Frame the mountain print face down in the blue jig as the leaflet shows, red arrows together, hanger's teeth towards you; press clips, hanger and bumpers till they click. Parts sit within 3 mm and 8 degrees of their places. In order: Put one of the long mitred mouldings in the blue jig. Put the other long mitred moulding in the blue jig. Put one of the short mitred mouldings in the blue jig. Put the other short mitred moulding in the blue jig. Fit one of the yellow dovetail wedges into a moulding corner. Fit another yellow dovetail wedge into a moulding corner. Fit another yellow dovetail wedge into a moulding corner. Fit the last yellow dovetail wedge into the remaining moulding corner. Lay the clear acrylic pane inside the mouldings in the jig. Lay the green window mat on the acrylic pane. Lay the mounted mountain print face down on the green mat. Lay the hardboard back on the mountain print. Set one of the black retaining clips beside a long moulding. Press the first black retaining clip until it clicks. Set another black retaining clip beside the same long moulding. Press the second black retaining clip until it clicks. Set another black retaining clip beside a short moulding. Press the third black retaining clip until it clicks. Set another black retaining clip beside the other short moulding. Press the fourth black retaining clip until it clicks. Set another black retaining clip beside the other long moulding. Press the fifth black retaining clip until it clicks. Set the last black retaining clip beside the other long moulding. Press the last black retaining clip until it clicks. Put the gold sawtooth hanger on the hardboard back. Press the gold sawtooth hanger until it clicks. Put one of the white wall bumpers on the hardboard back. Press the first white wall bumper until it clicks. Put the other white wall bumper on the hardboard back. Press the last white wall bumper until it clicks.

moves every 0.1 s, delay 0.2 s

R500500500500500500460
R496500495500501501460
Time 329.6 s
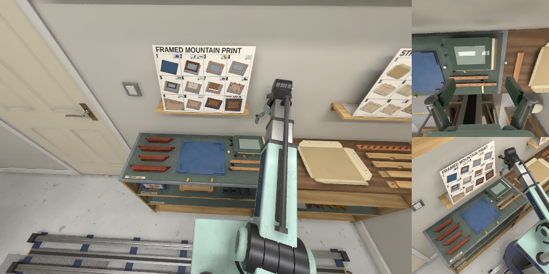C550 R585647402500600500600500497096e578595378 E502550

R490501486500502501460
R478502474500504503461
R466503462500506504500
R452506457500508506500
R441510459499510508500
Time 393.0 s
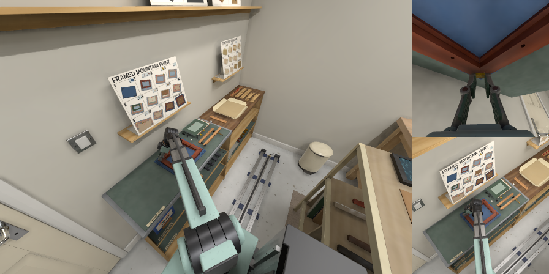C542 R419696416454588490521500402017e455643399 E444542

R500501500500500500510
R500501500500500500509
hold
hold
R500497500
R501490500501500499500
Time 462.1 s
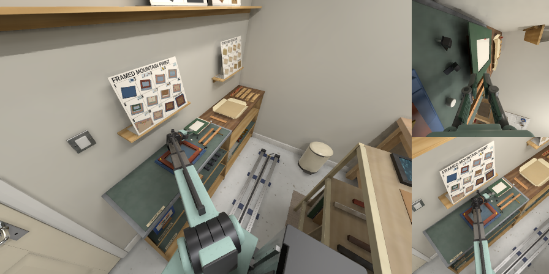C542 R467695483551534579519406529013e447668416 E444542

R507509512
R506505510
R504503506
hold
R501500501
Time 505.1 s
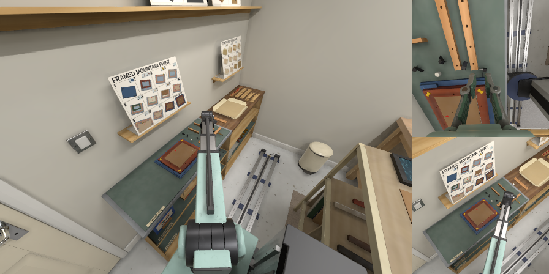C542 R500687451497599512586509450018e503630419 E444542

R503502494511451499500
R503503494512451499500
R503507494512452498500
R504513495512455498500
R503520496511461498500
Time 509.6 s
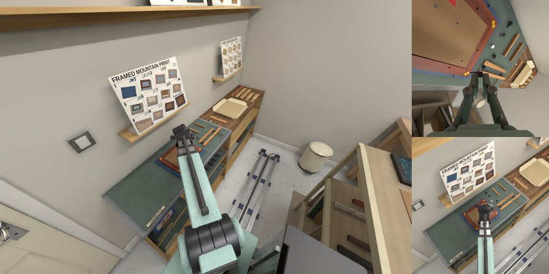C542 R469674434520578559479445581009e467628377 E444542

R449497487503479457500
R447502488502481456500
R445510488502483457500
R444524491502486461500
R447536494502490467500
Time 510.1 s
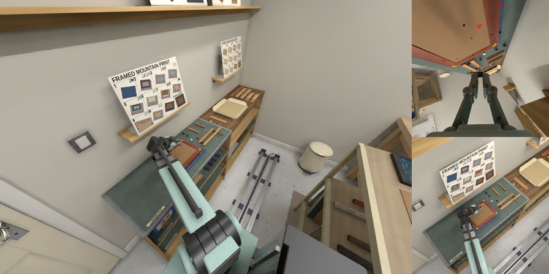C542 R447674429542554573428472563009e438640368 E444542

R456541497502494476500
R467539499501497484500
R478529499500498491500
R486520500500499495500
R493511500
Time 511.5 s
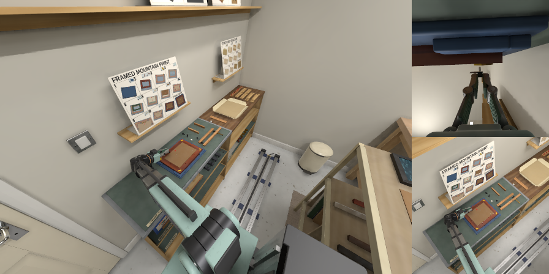C542 R428691427551534579416500555009e415664365 E444542

R499509498
R499509499
R500509500
R500506500
hold
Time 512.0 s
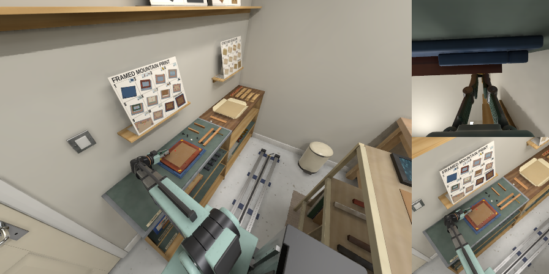C542 R427694426552534579416500555009e415667365 E444542

hold
hold
R500500500500500500510
R500500500500500500509
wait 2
R500499500
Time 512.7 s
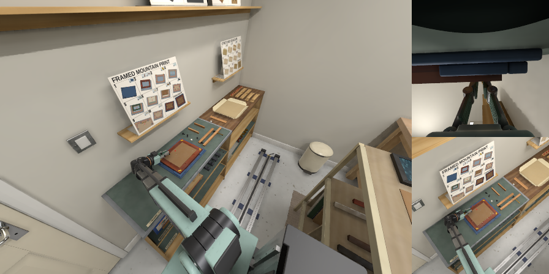C542 R427696426551534579416500555015e415668365 E444542

R500493500
R501487500499500501500
R503487500493500505500
R506492501486500509500
R508497501480500513500
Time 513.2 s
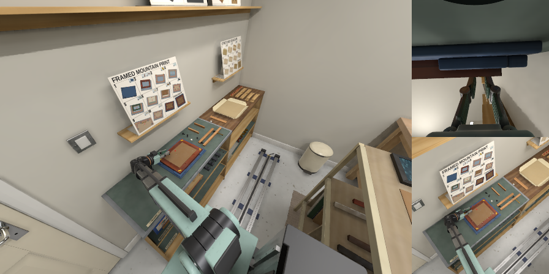C542 R427693426551535578416500555018e416664365 E444542

R510499501477500515500
R509498501478500515500
R507498500481500513500
R504501500488500508500
R502505500494500504500
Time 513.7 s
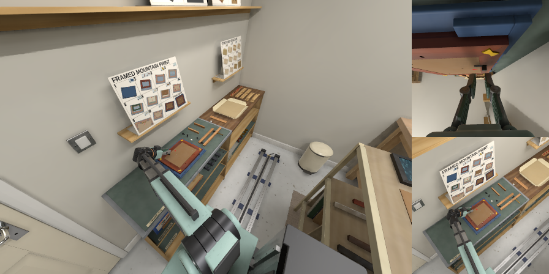C542 R431692426542565564417500555018e424649373 E444542

R501508501
R502510502
R502510502
R502510502
R501510502499500500500
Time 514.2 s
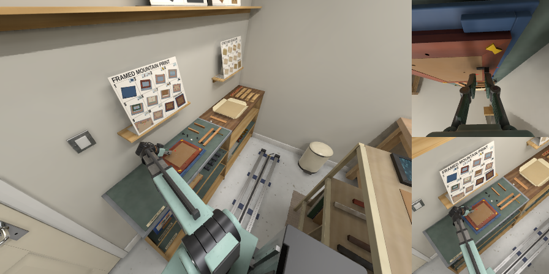C542 R432693427538571559417500555019e425648375 E444542

hold
R501505500
R500501499
R500500499
hold
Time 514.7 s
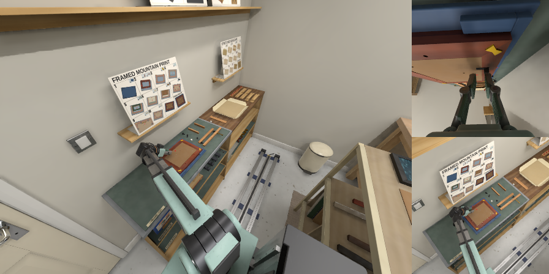C542 R431693427537571559416499555019e426648374 E444542

hold
R501497500499500500520
R504492501500501502500
R515487507503506510500
R529484514506512519500
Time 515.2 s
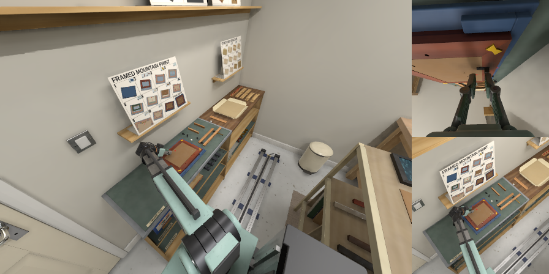C542 R432693426538572558416500555025e426647374 E444542

R545484524507520527500
R556486533506526531500
R562492542501531528500
R563498548496534524500
R563502551492535520500
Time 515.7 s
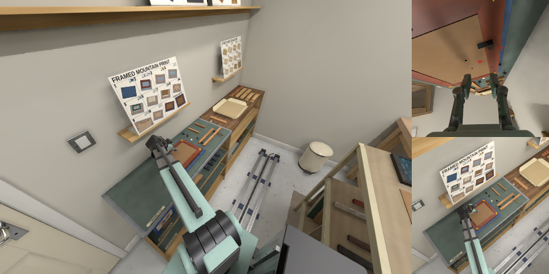C542 R447687435528579555437471572039e446638385 E444542

R562504552490535517500
R563504552489534515500
R563504553488534513500
R563505553488534510500
R562504553487533508500
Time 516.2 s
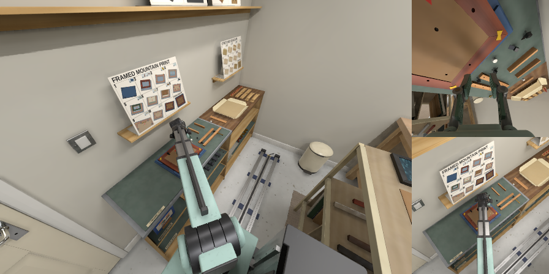C542 R474688457526592531489471595039e468634419 E444542

R562504553487532506500
R561505553486532504500
R558509553485531498500
R552513553483530492500
R542516547483525487500
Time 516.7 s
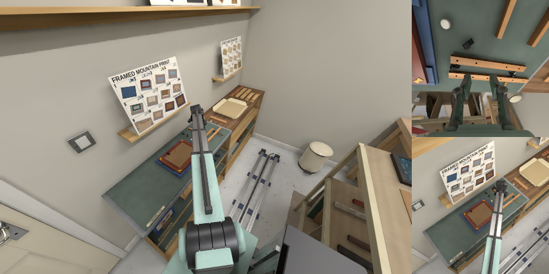C542 R500690480523597500538491592039e491634459 E444542

R531516540484520485500
R520513528488514487500
R512510518491509490500
R506505509
R502502504498501497500
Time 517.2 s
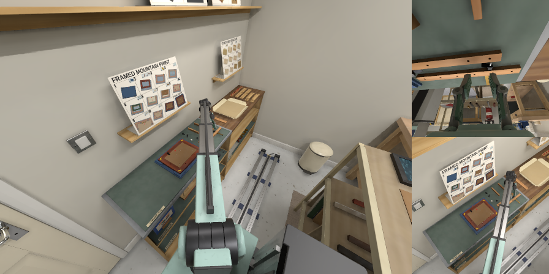C542 R515696497534589470565500576039e496644491 E444542

hold
hold
hold
hold
hold
R500506500500501500500
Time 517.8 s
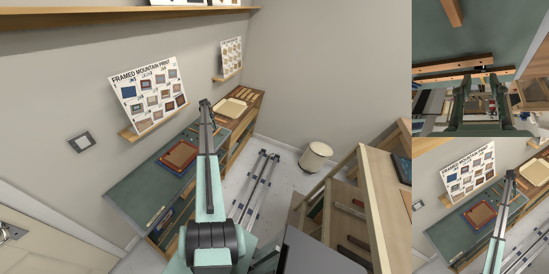C542 R516697499537587467567500574039e496645493 E444542

R500511500
R500514500
R500512501
hold
hold
hold
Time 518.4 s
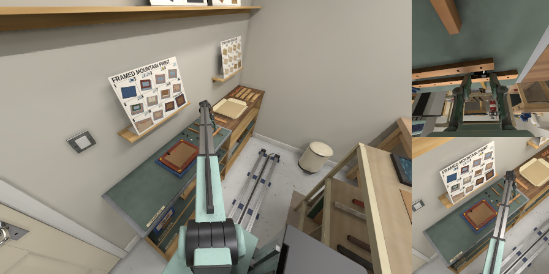C542 R516701499537587466567500574039e496649493 E444542

hold
R500500500500500500462
hold
hold
hold
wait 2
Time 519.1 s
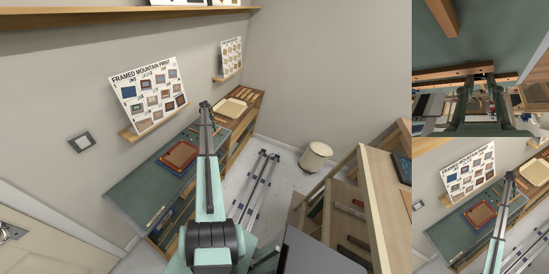C542 R516701499537587466567500574026e496649493 E444542

R500495500
R501486500500499500500
R501480504501491501500
R503479510502479502500
R500484519502467503500
R496489527502459502500
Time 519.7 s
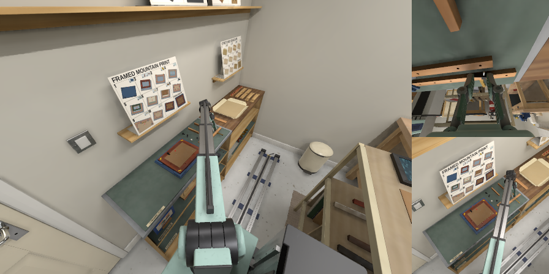C542 R516697500538587469563500577026e495644492 E444542

R488496533501456501500
R482502537501455499500
R478507538500459497500
R477510535500465496500
R480512527500475497500
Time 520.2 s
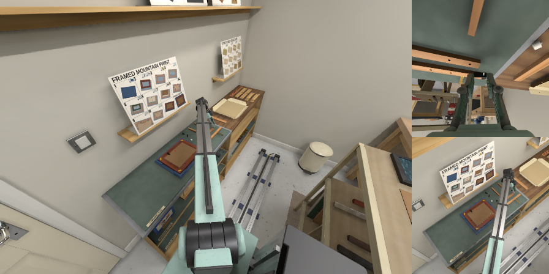C542 R512694512547588496509500600026e487642490 E444542

R488514516500485498500
R494515508
R498514502501497500500
R499510501
hold
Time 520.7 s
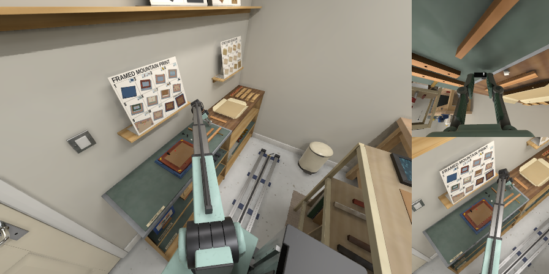C542 R506699521549586510480500598026e481648491 E444542

hold
hold
R500500500500500500510
R500500500500500500509
hold
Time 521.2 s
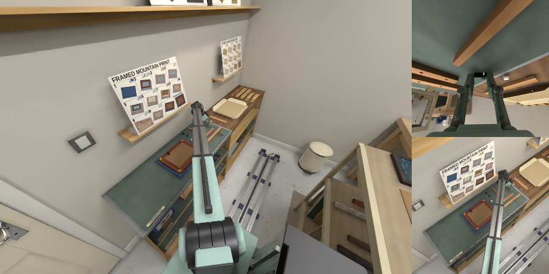C542 R506701521549587511480500598028e481649490 E444542

hold
R500499500
R500492500
R500484500499500503500
R502473501497501513500
R505466502495502525500
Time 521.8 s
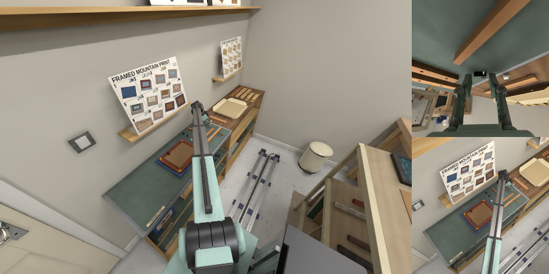C542 R506699521548587511479500598035e481647490 E444542

R508470504493502535500
R509479505492502542500
R508495505492501543500
R508509505492500542500
R507519504493499537500
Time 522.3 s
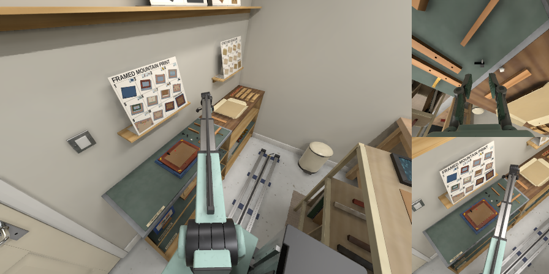C542 R509689522504600500482500598035e506632497 E444542

R506524504494498531500
R504521503496498523500
R503515502498499515500
R502509501499499508500
hold
